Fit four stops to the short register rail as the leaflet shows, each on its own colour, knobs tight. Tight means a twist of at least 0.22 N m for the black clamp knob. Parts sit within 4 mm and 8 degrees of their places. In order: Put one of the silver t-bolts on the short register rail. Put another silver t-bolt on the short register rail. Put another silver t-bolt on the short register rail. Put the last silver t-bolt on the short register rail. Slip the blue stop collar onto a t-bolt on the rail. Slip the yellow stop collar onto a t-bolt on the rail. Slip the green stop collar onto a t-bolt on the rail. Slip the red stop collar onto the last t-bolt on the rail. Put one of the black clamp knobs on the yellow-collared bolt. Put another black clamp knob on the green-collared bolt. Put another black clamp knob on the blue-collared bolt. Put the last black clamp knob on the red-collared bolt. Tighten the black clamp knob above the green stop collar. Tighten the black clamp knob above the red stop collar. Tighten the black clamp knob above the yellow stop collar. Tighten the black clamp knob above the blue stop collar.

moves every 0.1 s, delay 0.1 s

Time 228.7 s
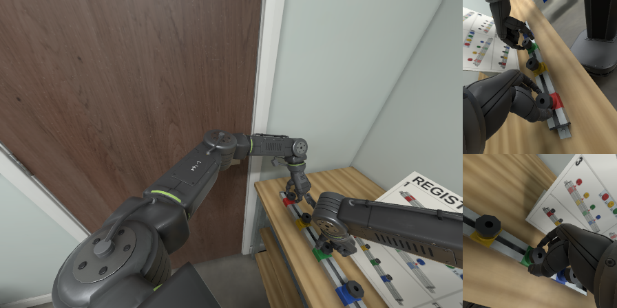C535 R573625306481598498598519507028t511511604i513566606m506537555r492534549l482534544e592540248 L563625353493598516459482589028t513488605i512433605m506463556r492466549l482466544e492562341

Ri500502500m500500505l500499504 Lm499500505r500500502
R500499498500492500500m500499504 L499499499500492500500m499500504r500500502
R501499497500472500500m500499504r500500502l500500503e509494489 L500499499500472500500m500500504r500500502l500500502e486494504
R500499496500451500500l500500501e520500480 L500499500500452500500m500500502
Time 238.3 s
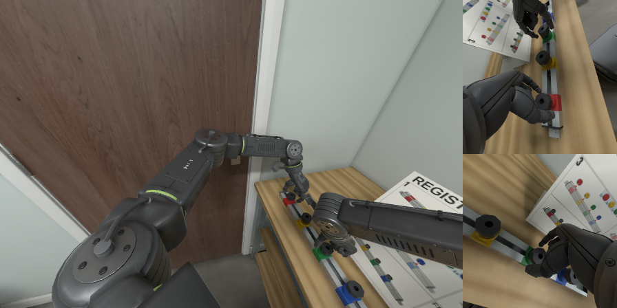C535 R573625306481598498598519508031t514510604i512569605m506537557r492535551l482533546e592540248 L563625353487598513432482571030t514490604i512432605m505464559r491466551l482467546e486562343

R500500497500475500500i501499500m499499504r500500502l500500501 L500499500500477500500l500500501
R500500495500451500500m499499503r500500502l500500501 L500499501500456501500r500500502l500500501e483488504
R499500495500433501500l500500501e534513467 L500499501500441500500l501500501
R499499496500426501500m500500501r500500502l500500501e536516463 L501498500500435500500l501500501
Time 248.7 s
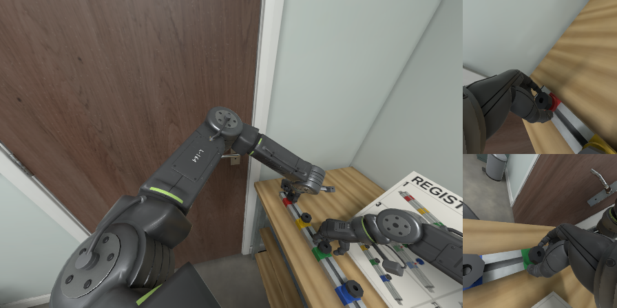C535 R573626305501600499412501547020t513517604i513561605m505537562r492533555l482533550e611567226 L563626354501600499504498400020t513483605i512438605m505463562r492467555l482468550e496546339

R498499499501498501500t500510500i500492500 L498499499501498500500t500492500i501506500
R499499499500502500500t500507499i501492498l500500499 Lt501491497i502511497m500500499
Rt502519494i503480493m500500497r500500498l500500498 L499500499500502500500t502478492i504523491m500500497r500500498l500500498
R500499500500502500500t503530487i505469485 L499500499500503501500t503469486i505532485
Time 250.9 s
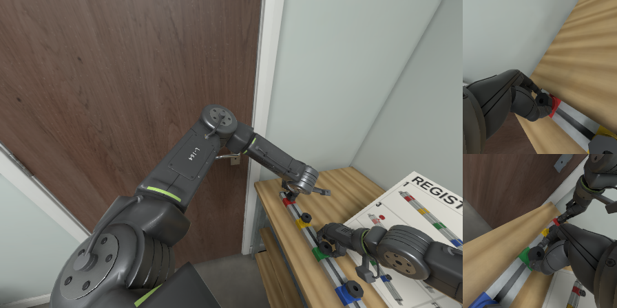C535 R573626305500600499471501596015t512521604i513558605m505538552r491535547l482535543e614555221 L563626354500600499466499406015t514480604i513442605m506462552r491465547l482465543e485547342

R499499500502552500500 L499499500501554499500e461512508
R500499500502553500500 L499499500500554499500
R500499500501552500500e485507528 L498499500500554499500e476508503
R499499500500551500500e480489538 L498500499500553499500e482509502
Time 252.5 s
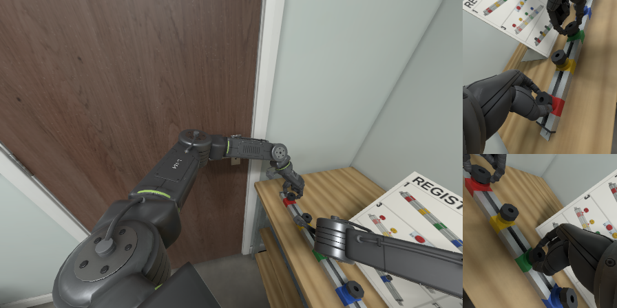C535 R573626305500600500585500553014t505521604i515557605m505538552r492536547l482535543e600549243 L563626354500600499410501543014t517478604i512441605m506462552r491464547l482465543e474563345

R500499498500531500500e469473525 L500499500501534500500
R500498498500528500500t520535483i504468485 L500499500500545500500
R500498498500517500500 L500499499500546499500
R500499498 L500499498500533499500t495471488
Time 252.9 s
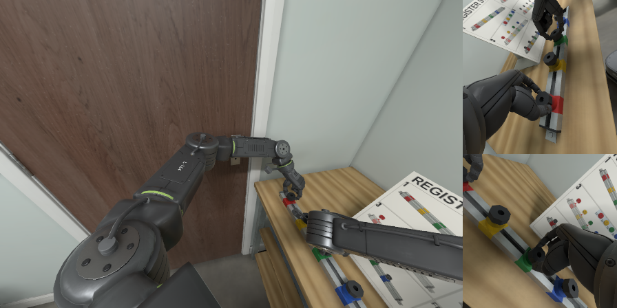C535 R573626305501600500596499529015t506521604i515558605m505538552r492536547l482535543e593543249 L563626354500600500432500573014t516478604i513440605m506462552r491464547l482465543e485567343

L500499498500518500500
L499499499
hold
L499499499500501500500
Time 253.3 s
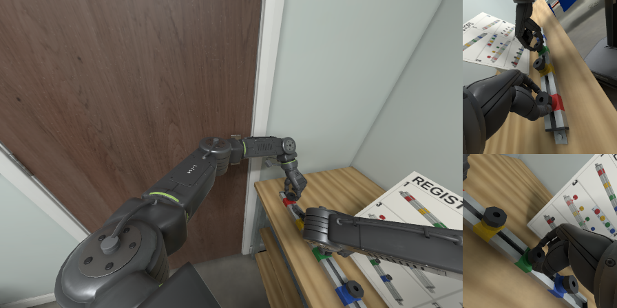C535 R573626305501600500596499526015t506520604i515557605m505538552r492536547l482535543e592542249 L563626354500600499449501586015t516478604i513440605m506462552r491464547l482465543e489568342

Rt519535485i504469486 Lt497472489i505533485
Rt511517496i501484496e498497501 Lt496486496i502517495
R499499498500501501500t500499500i500500501e496494502 L499499499500500500500t500501500i501500500
R499499498500500501500i500501500e495492502 L500499499500499500500i500499500
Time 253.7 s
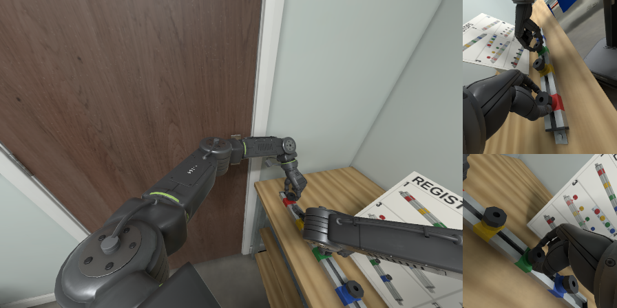C535 R573626305501600500596499526016t505520604i516558606m505538552r492536547l482535543e591541250 L563626354501600499449501586016t516479604i512439606m506462552r491464547l482465543e489568342

R499499498500499501500t501498500i499501499e494491502 L500499499500498500500t500502500i501499500
Rt501498500i499501499 Lt499502500i500499500
Rt501497500i500502500 L499499498500498500500t499503500i500498500
Rt504491500i499508500m500499504r500500502l500499501 Lt499510500i500492500m500501504r500501503l500501501
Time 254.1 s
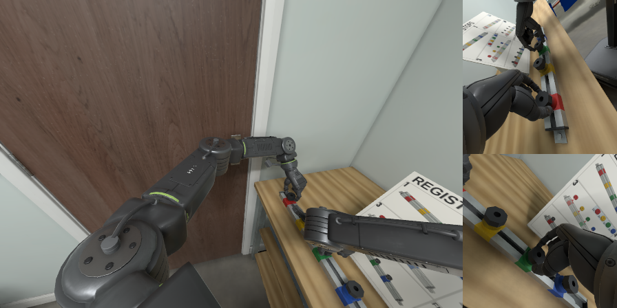C535 R573626305500600500596500527020t505518604i515561606m505538552r492536547l482535543e590539250 L563626354501600499448501585019t516481604i513437606m506462552r491464547l482465543e489568342

Rt505491500i498512499m500499505r500498505l500498505 L500499498t498509500m500501505l500502505
Rt505494500i498508499m500500505r500499503l500499503 Lt498506500i500497500m500500505r500502504l500501503
Ri499501500m500500505r500498505 Lm500500505r500501505l500501502
Rt502500500i499497500m500500505r500499504l500500501 Lm500500505l501501502
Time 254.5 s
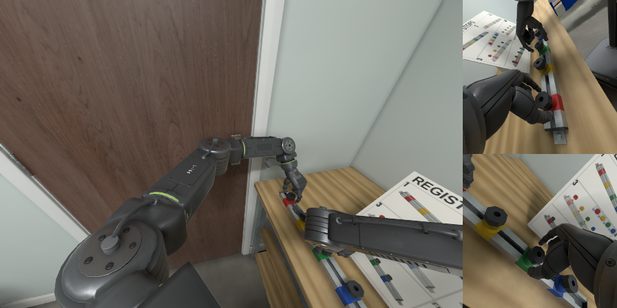C535 R573625305500600500596500527033t511509604i513571605m505537558r492535551l482534546e590539250 L563626354501600499447501585030t513490604i513431606m506463558r491466552l481467546e489568342

Rm500499504r500499504 Lt499500500l501501503
Rt501501501 L499499498501495500500t499499500i500502499r500500502l501500504e498496502
Rm500500501l500500501 L500499498501476500500t500494500i500504500r500500501l500500502
Rl501500501 L499499498501455501500t500499500i500501500r500500501
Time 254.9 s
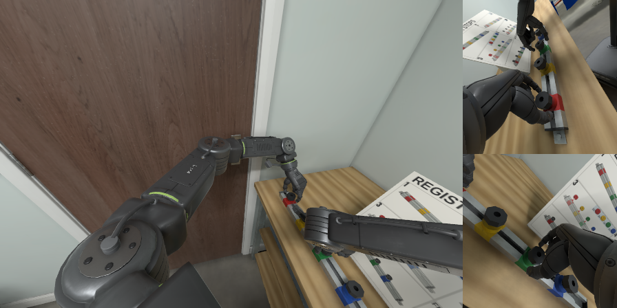C535 R573626305500600500596500527030t512510604i512569605m505536562r492534555l482533547e590539250 L563626354500600499444501583029t513489604i513433605m506463562r492466555l482467550e488568342

Rl501500501 L499498498500441500500e454483509
Rl500500501 L499498497500436499500
Rl500500501 L500498497499440499500
Rl500500501 L501498496499445498500e491464500
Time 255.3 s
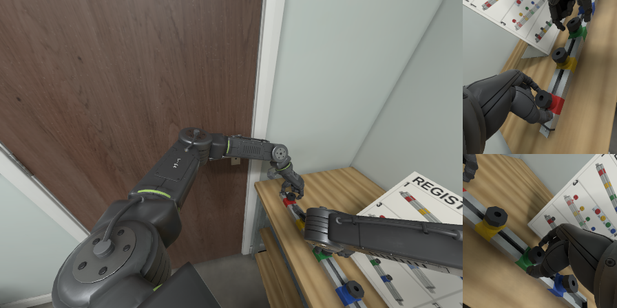C535 R573625305500600500596500527030t512510605i512569605m505537562r492534555l482533549e590539250 L563626354498600501403498523028t513488604i513433605m506463562r492466555l482468550e473559345

R501500499l500500501 L501497496499457498500t500495500i500505500e499471499
L501497497499474498500t500490500i500511500e501483499
Lt500489500i500512500
L500499499500498499500t500489500
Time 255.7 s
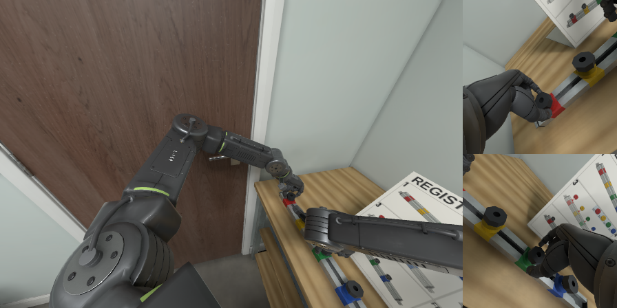C535 R573626305500600500596500527030t512510605i512569605m505537562r492534555l482533549e590539250 L563626354500600499401500485017t513482605i513440606m506463562r492466555l482468550e472552345

Lt501497499i501506498
L499499498500502500500t502484495i503519494m500500498r500500498l500499499
Lt503472489i505530487m500500497l501500498
L499499499500502500500t503469487i505533485r500500497l501500498
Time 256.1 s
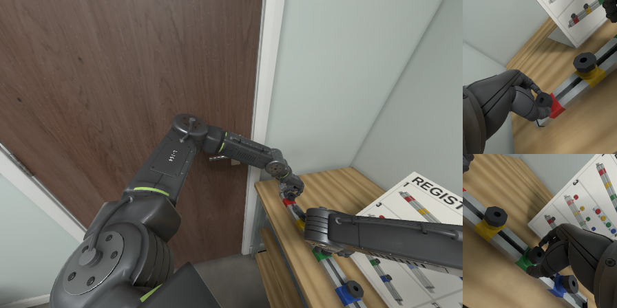C535 R573626305500600500596500527030t512510605i512569605m505537562r492534555l482533549e590539250 L563626354501600499401500487016t513480604i513441605m506463561r492466555l482467549e471552345

L500499498500508500500t503468487i505534484m500500497l501499498
L500499499501520500500r500500498l501500498
L500499498500531500500m500500497r500500498l500500498
L500499498500538500500r500500498l500500498
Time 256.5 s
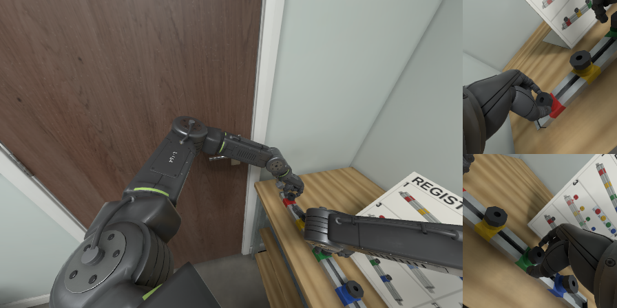C535 R573626305500600500596500527030t512510605i512569605m505537562r492534555l482533549e590539250 L563626354500600500400500505014t516479604i513442605m506463557r492466552l483467546e471556345

L500499497500541499500
L499499497500543499500t497470487i506534484m500500498r500500498l500500498
L499499497500537499500
L499499496500524499500
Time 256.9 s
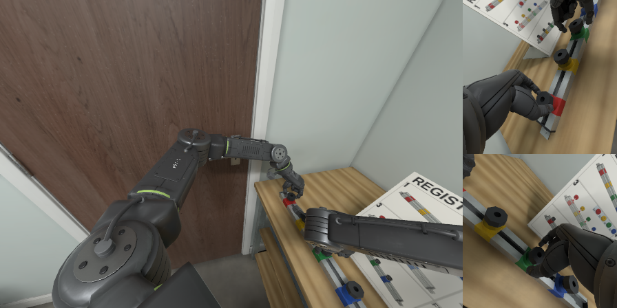C535 R573626305500600500596500527030t512510605i512569605m505537562r492534555l482533549e590539250 L563626354500600499410500544014t519479604i512442605m506463555r492467550l482467545e474563344

Lt494470487m500499498r500499498l500499499
hold
hold
hold
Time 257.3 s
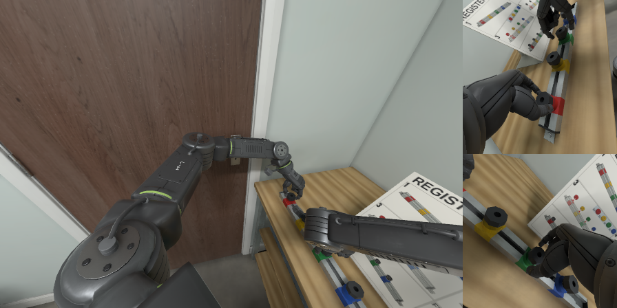C535 R573626305500600500596500527030t512510605i512569605m505537562r492534555l482533549e590539250 L563626354501600499418502557014t518479604i512442605m506462553r492466548l482466543e477565344

L499499498501511501500e515500499
L499499498501522501500t493470487r500499499l500499499
L499499498501530501500
L499499498500531500500
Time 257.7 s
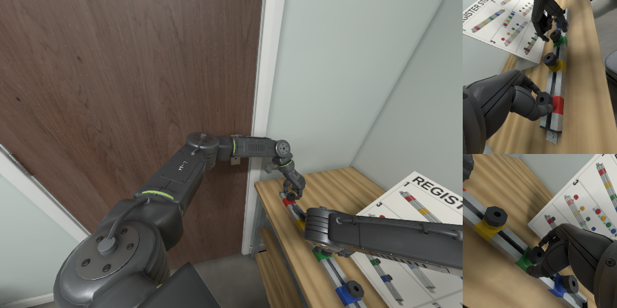C535 R573625305500600500596500527030t512510605i512569605m505537562r492534555l482533549e590539250 L563625354501600499429501571014t518479604i512442605m506462553r492465547l482465542e482566343

L499499497500522500500
hold
Lt491470487i506535483r500499500
L499499498
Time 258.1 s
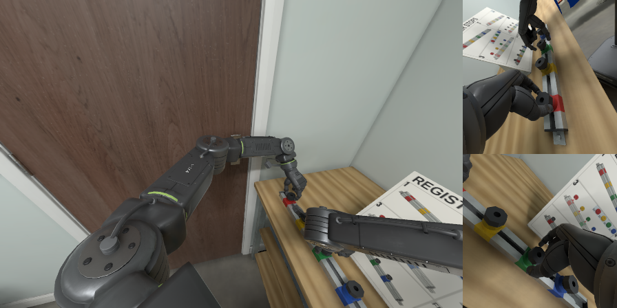C535 R573625305500600500596500527030t512510605i512569605m505537562r492534555l482533549e590539250 L563625354501600499443501582014t518479604i512442605m506462553r492465547l482465542e487567342

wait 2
Lt496484495i503519494
Lt501500500i500501500
L499499498501500500500t500501500i500499500
L499499498500499500500t499501500i500499500
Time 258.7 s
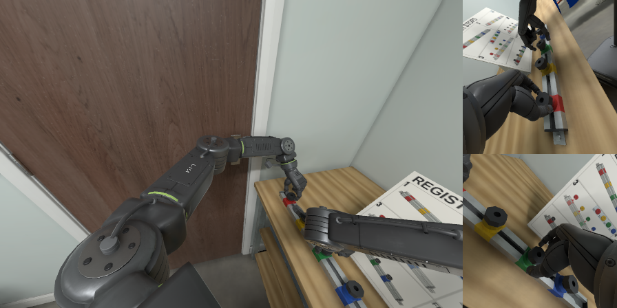C535 R573625305500600500596500527030t512510605i512569605m505537562r492534555l482533549e590539250 L563625354501600499444501583017t518480604i512440606m506462553r492464547l482465542e487567342

L499499499500498500500t499501500i500498500
L500499499500498500500t499502500i500498500
Lt498509500i501492500m500501503r500501503l500501503
Lt497509500i501492500m500502506
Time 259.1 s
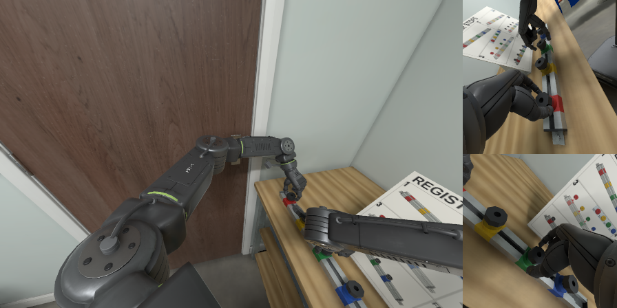C535 R573625305500600500596500527030t512510605i512569605m505537562r492534555l482533549e590539250 L563625354501600499442501581020t517482604i512438606m506462553r492464547l482465542e487567342

Lt497506500i501495500m500502506r500502506l501502505
Lt497502500i500499500m500500506l500501502
Lr500500503
Lr500500502l500500501
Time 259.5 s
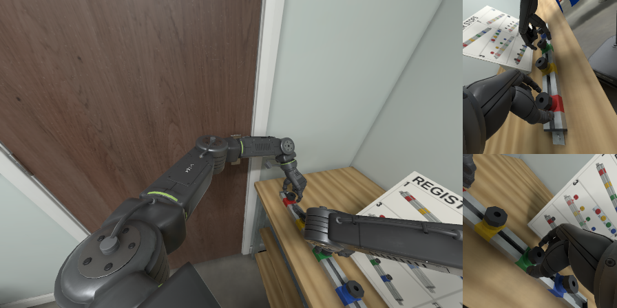C535 R573625305500600500596500527030t512510605i512569605m505537562r492534555l482533549e590539250 L563625354501600499442501581030t514490604i513431606m506464560r492466553l482467547e487567342

R500496499500497500500 L500499498500491500500m499500501
R500491499500493500500 L500500499500474500500r500500502e478493505
R500482498500485500500 L499499499500459501500m500500501l501500503
R500473498500477500500 L499499498500451500500
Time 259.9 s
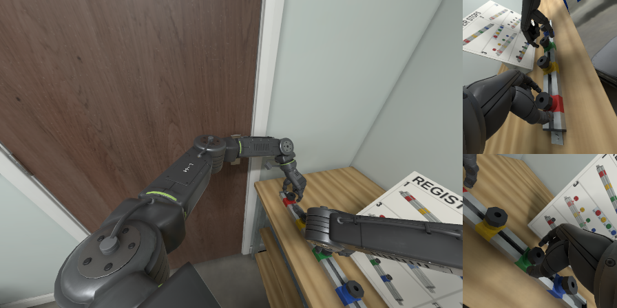C535 R573625305500600500595500530030t512510605i512569605m505537562r492534555l482533549e590538249 L563626354500600500434501575030t513490604i512432606m505463562r492466554l482467548e484566343

R500472495500469500500e515476474 L499498497500449500500
R501479492500462500500e524486467 L500499497500448499500
R502488488500458500500e531498462 L500499498500449499500
R503495486500457500500 L500499497499450499500e497470499
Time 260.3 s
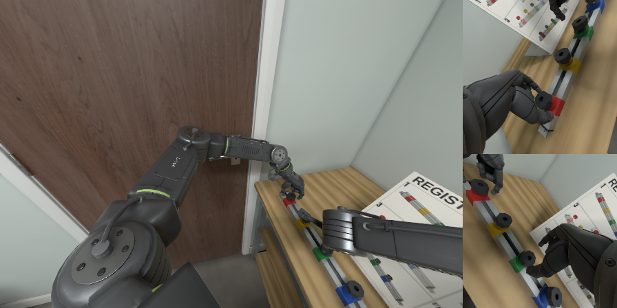C535 R574616304500600500577500564030t512510605i512569605m505537562r492534555l482533549e599531238 L563626354499600501402499518030t513490604i512432606m505463562r492466555l483467550e472557345

R504498485500457500500 L500498497499451499500
R504500484500456500500 L500498497499450499500
R503500484500455501500 L501497499500449499500
R503500484500454501500e520506461 L502497500501448499500
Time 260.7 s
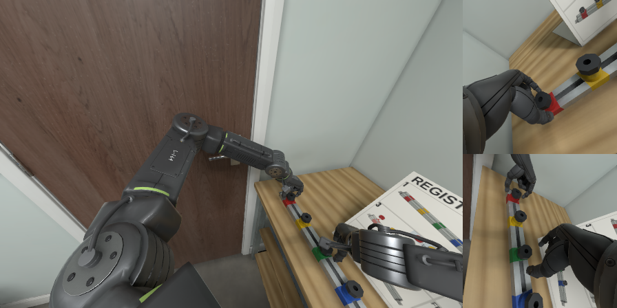C535 R574616299501600499536500593030t512510605i512569605m505537562r492534555l482533549e607532225 L562626353499600499407498462030t513490604i512432606m505463562r492466555l483467550e472552345

R503501483500454501500e518510464 L502498500501454499500t499495500i500504500
R504501483500455501500e514509470 L501498500501469499500t499490500i500510500
R504500484500456501500e511508476 L500498500501486499500t500488500i500512500
R503499487501458500500e512519480 L499499500t500489500i500513500
